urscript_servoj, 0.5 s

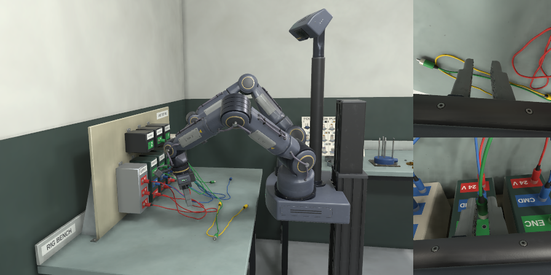R joints -20 43 -14 83 -21 38 22, 614 -138 176, 36 0 -93, 0 100 0, 14. L joints 31 44 36 92 -43 70 -134, 468 253 108, -18 -8 -98, 37 -93 0, 22. Torso joints 517. Base. Camera 137 1500 574, 20 -97 -16, -98 -20 -2
servoj([-0.3457, 0.7441, -0.2378, 1.4566, -0.3750, 0.6714, 0.3892]) # right
rq_move(224) # right
servoj([0.5366, 0.7701, 0.6362, 1.6003, -0.7532, 1.2162, -2.3426]) # left
rq_move(203) # left
set_torso([0.517])
set_base([0.000, 0.000, 0.0000])

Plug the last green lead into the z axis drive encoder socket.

rq_move(255) # right
servoj([0.5362, 0.7709, 0.6360, 1.5993, -0.7533, 1.2168, -2.3428]) # left
set_base([0.000, 0.000, -0.0001])
